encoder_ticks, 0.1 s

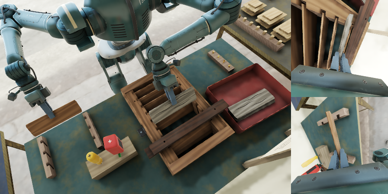R joints 87 144 -96 138 -89 46 -97, 234 -476 121, 62 0 -79, -79 0 -62, 7. L joints 98 13 -102 112 -124 85 15, 460 -16 122, 62 0 -78, 78 1 62, 7. Torso joints 335. Base. Camera 708 -236 743, -46 19 -87, 51 86 -8
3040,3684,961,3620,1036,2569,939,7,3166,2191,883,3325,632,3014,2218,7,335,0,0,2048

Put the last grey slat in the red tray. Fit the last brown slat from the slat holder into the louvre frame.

3033,3563,984,3628,935,2575,1117,0,3201,2232,913,3385,671,3038,2212,0,336,0,0,2048
